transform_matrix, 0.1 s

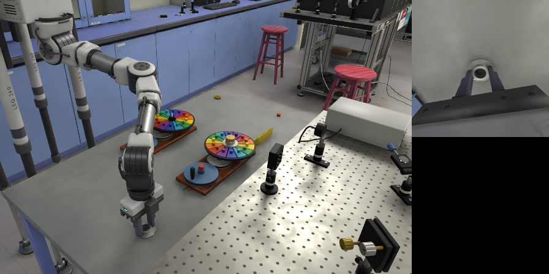R 795 -295 18, 0 0 -100, 18 98 0, 34. Base. Camera 1212 -791 693, -37 77 -52, 89 45 2
matrix: -0.984 0.178 0.002 0.795 0.178 0.984 -0.003 -0.295 -0.003 -0.002 -1.000 0.018; gripper: 0.034
base: 0.000 0.000 0.000

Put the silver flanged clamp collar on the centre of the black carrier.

matrix: -0.984 0.178 0.002 0.793 0.178 0.984 -0.003 -0.293 -0.003 -0.002 -1.000 0.022; gripper: 0.030
